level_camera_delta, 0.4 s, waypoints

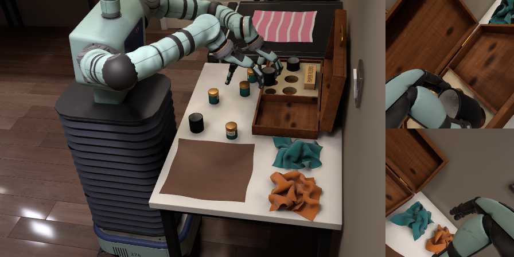R 74 791 1185, 0 100 0, 97 0 -24, 81, tips 13 -10 103, 18 89 104, 3 90 105. L 188 976 1505, -1 100 0, -94 0 35, 44, tips 13 -8 105, 18 -65 106, 4 -66 106. Base. Camera 1087, -6 62 78, 100 10 0

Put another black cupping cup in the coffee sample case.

R500500500500500500500 L595513572500485500485t501482498i499510498m500508498 B500500500
